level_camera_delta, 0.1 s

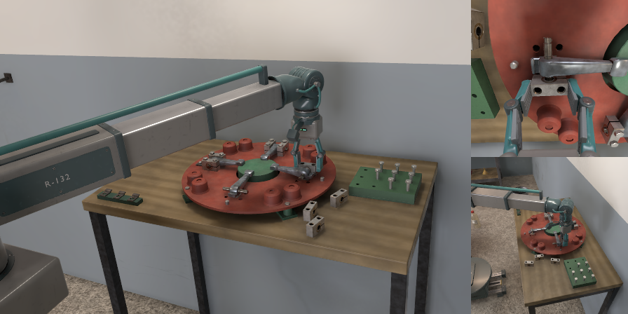R 141 588 1228, 0 100 0, -90 0 45, 49. Camera 1468, -4 41 91, 100 9 0

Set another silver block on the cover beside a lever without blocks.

R498500494500500500489
